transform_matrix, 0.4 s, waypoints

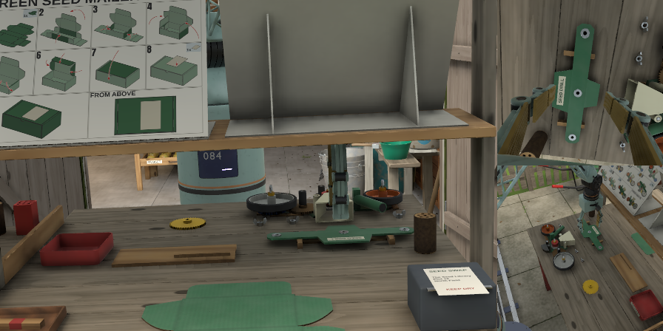R 817 314 935, 1 0 -100, -100 2 -1, 108. Camera 2398 170 1363, -98 -3 -21, -2 100 -5
matrix: -0.016 -1.000 0.009 0.817 -1.000 0.016 -0.002 0.314 0.001 -0.009 -1.000 0.935; gripper: 0.108

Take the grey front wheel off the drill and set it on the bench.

matrix: -0.137 -0.991 0.004 0.752 -0.991 0.137 0.001 0.274 -0.001 -0.004 -1.000 0.966; gripper: 0.046
